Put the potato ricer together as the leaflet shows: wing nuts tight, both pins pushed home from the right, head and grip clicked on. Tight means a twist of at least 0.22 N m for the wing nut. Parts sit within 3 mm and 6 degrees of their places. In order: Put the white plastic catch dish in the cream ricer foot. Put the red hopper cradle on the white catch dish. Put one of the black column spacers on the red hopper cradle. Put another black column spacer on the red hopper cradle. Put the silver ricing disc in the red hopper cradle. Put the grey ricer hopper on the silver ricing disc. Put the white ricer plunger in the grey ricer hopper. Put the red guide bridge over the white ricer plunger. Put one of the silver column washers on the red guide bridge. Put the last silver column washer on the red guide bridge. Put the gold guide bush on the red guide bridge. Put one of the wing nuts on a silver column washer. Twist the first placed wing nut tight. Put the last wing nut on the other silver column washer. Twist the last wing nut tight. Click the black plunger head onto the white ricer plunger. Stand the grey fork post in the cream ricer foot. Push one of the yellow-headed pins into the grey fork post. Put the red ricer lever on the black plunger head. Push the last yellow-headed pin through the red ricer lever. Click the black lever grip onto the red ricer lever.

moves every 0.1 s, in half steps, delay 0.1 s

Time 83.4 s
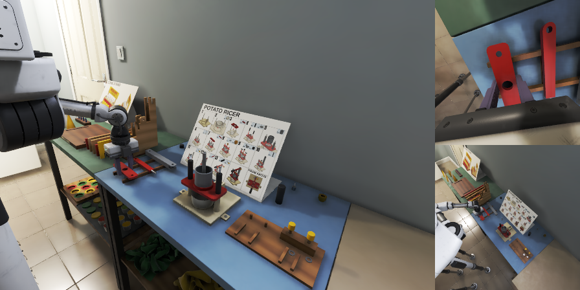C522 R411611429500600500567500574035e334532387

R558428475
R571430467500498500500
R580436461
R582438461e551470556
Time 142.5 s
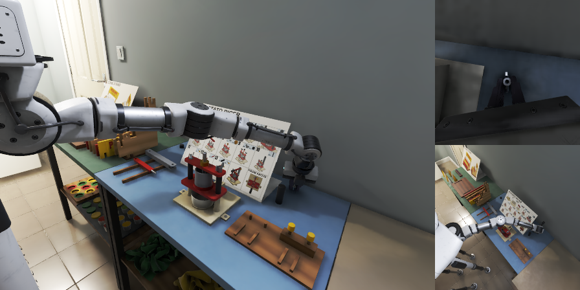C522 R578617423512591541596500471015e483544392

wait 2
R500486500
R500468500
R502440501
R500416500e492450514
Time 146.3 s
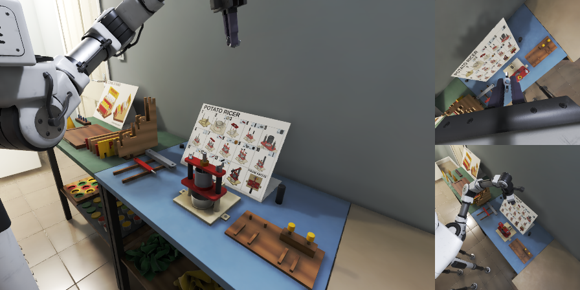C522 R505495409521597509533502406015e422489417

R451534489494538501500e441526517
R453538490496538499500e444532516
R455542490494538498500e443532513
R460546491494538498500e443532511
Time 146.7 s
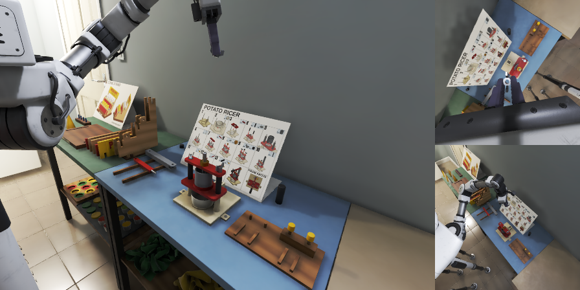C522 R493503407523597499502498400015e407497422

R463550490495538496500e441528507
R466554493496538495500e444534506
R469558492495538494500e443534503
R471560492495536494500e452542505
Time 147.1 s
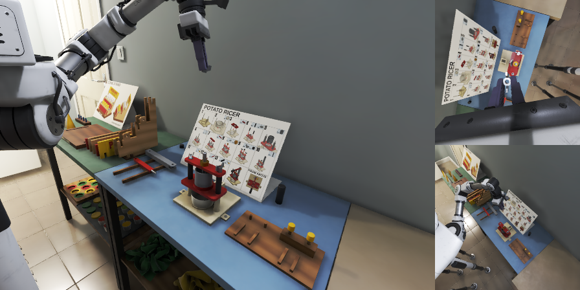C522 R487513405525596490478496403015e397502423

R475564494496536492500e463560510
R477566494496538492500
R482570494497538490500
R484572496497536490500
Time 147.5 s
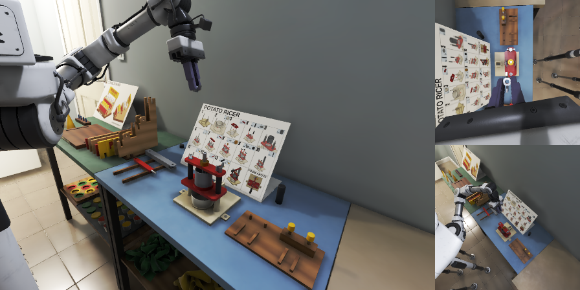C522 R481529403527594479449496414015e388519426

R488574496497536490500e482582504
R491574496498534489500
R495574496498530489500
R497576498499524492500
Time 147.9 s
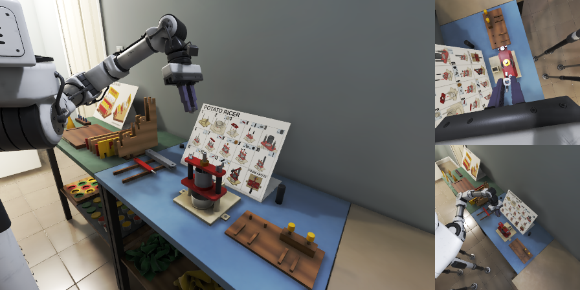C522 R479543403528592472431499428015e386533426

R498582499e483564490
R500588500498504499500e478558486
R500588500
R500584500500500500500
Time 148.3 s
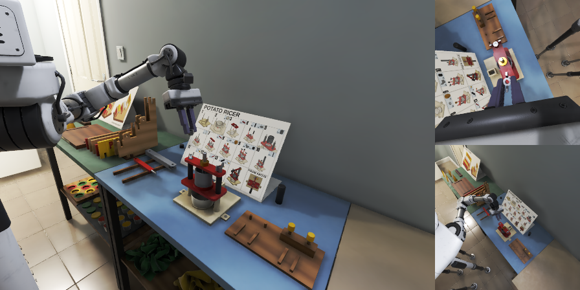C522 R479563402528590468425500434015e382551423

R500564500
R500540500
R500518500
R500506500
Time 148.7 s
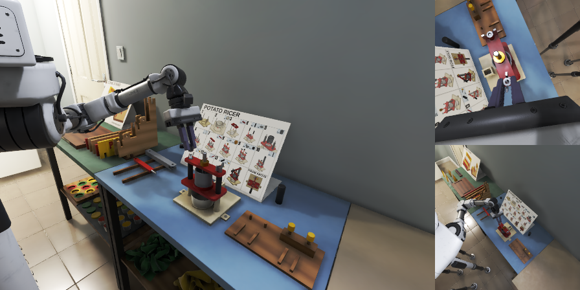C522 R479573402528591468425500434015e380557421

hold
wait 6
R500506500500498500500
R501510498
R501512498498498499500
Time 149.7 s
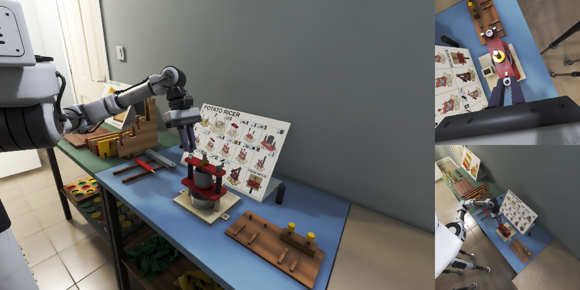C522 R479574402528591469426500433015e380558421

R500512500
R500512500
R500510500
R500510500
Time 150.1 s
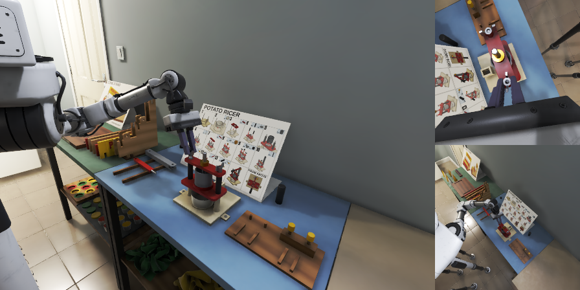C522 R479576402529590468426500433015e380560420

R500508500
R500506500
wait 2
R500504500500500500514
hold
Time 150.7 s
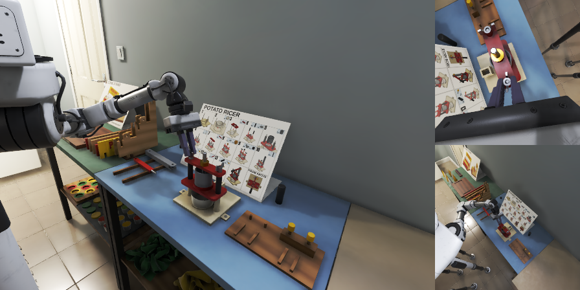C522 R479577402529590468426500433015e379561420

hold
hold
hold
hold
R500500500503502502500
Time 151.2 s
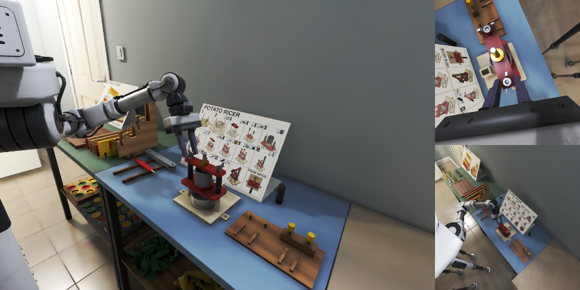C522 R479578402529590468426500433029e379561420

R500500500506502505500
R500500500511506508500e512468514
R500500500516508512500
R500500500519510514500
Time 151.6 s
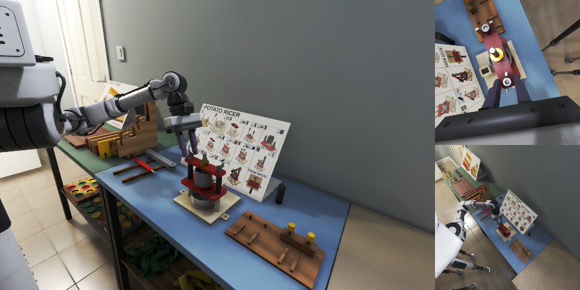C522 R479578402525592472424500434029e381558421

R500500500522512518500
R500500500523512519500e531430522
R500500500524512518500e530416519
R500500500523512516500
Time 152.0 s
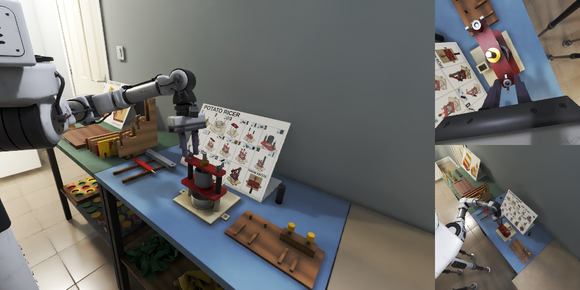C522 R479578402510599487419501442029e388542427

R500500500518510513500e530454509
R500500500513508509500e521458505
R500500500508504506500e510464503
hold
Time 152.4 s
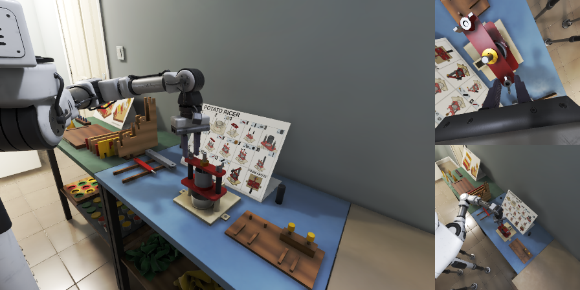C522 R479578402501600498415500447029e393535428

R499500502502500501500
hold
R500500500500500500471
hold
hold
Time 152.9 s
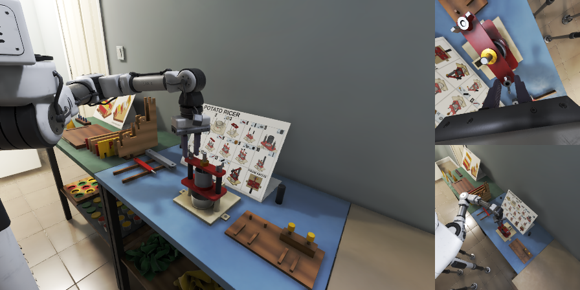C522 R479578402500600500415500448029e393532428

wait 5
R500502500
hold
R500504500
hold
hold
R500504500500546500500
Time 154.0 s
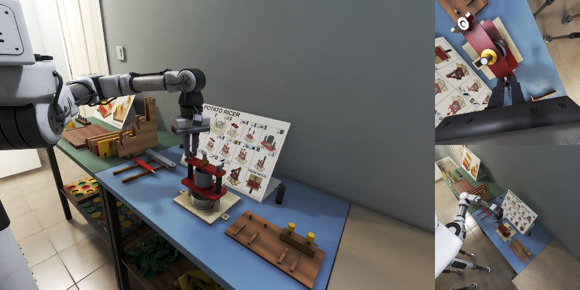C522 R479578402500600500415500448015e393532428

R500504500500592500500e499512502
R500504500500614500500e500502500
R500504500500616500500e494474498
R500504500500616500500e496482499
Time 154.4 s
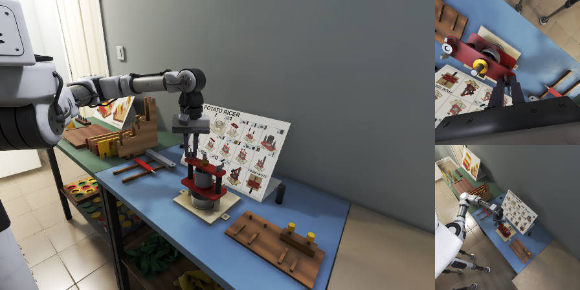C522 R479578402500600500400500497015e394533428

R500504500500608500500
R500504500500570500500
hold
R500504500500506500500
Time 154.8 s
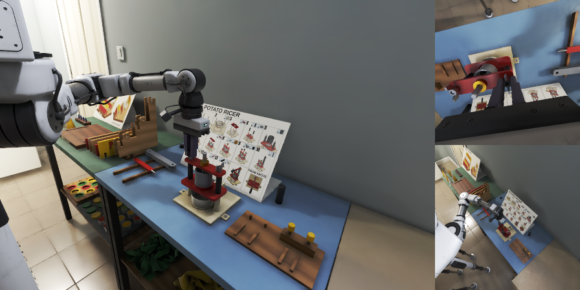C522 R479578402500600500422500563015e393532428

hold
hold
R500504500500498500523
hold
hold
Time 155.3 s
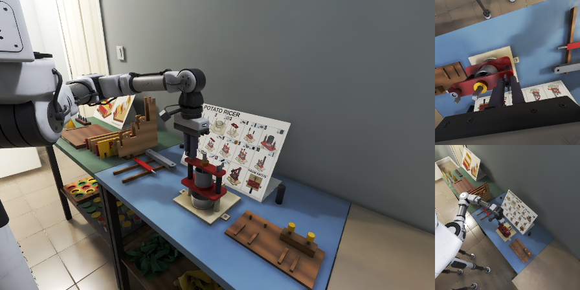C522 R479578402500600500423500564015e393532428

R500504500500500500500
hold
R500498500
R500496500
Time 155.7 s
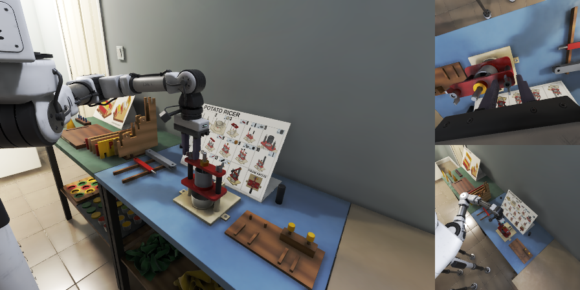C522 R479578402500600500423500564038e393532428

R499486502
R494476501
R474480491500492500500
R454494482500484500500
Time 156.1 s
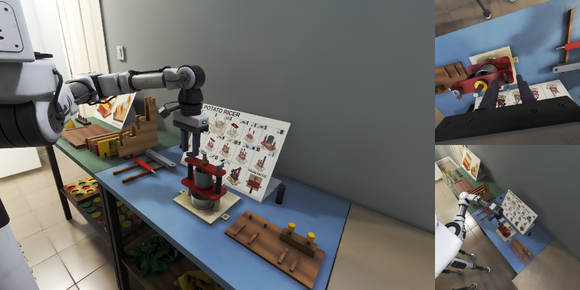C522 R477575402500600500422500563038e391531428

R451500492500482500500e448494487
R461502514499482502500e446478486
R477500535499482502500e461466486
R498500548500480500500e479472492
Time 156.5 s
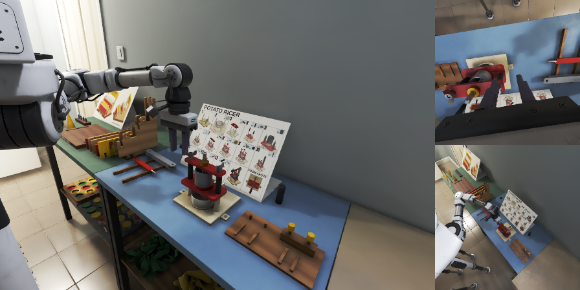C522 R469575403500600500414500552038e382527425

R520500547500480500500e513486502
R538502537500480500500e530494509
R545502510500482500500
R539500484500482500500
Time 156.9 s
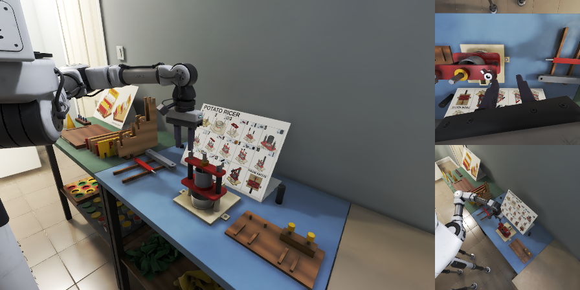C522 R475575410500600499408500539037e386525426

R524498460503480500500
R508500444501480498500
R485500442500482500500e498488499
R466500451500482500500
